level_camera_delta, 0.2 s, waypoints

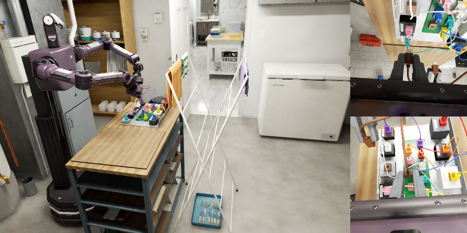R -299 661 1770, 16 74 66, 97 -1 -23, 15. L -353 661 1883, -16 73 -66, 97 0 -24, 15. Base. Camera 848, -2 43 90, 100 4 0

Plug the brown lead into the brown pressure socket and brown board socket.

R499499497500500500485 L499499497500500500485 B500502501
